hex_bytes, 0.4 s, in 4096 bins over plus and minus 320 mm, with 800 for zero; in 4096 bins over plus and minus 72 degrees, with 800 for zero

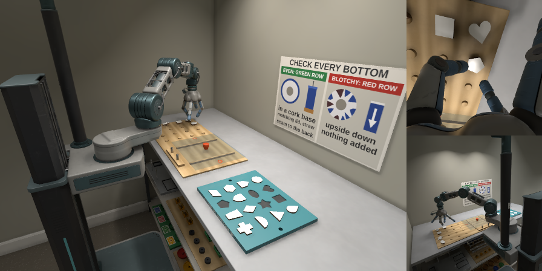R -72 476 1438, 0 100 0, 99 0 -14, 37, tips 0 -28 158, 124 0 138, 0 28 158, -124 0 138. Base. Camera 558, -1 40 92, 100 1 0

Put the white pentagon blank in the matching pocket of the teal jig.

8048038537FD8037FDC53800800800800800800800800800800800800800800800
